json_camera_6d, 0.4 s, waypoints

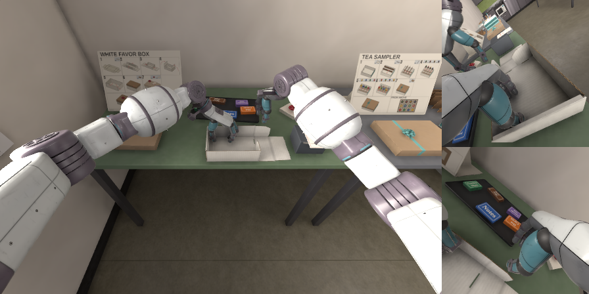R 192 -147 843, 0 70 72, -15 -71 69, 43, tips 21 26 153, 29 91 155, 6 90 154. L 6 -40 836, -1 68 73, -100 2 -3, 49, tips 22 -24 154, 29 -94 154, 6 -93 154. Base. Head 0 47. Camera 1385, 0 -68 -73
{"right": {"position": [0.192, -0.147, 0.843], "rotation": [-0.988, 0.108, -0.111, -0.154, -0.710, 0.687], "gripper": 0.043, "thumb": [0.021, 0.026, 0.153], "index": [0.029, 0.091, 0.155], "middle": [0.006, 0.090, 0.154]}, "left": {"position": [0.006, -0.040, 0.836], "rotation": [0.038, 0.730, -0.682, -0.999, 0.023, -0.032], "gripper": 0.049, "thumb": [0.022, -0.024, 0.154], "index": [0.029, -0.094, 0.154], "middle": [0.006, -0.093, 0.154]}, "base": [0.000, 0.000, 0.000], "head": [0.000, 0.819]}

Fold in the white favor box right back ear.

{"right": {"position": [0.198, -0.103, 0.860], "rotation": [-0.988, 0.108, -0.107, -0.152, -0.718, 0.679], "gripper": 0.043, "thumb": [0.021, 0.027, 0.153], "index": [0.029, 0.090, 0.155], "middle": [0.006, 0.090, 0.154]}, "left": {"position": [0.005, -0.031, 0.845], "rotation": [0.044, 0.729, -0.683, -0.999, 0.032, -0.031], "gripper": 0.048, "thumb": [0.024, -0.026, 0.154], "index": [0.029, -0.096, 0.155], "middle": [0.006, -0.093, 0.154]}, "base": [0.000, 0.000, 0.000], "head": [0.000, 0.819]}
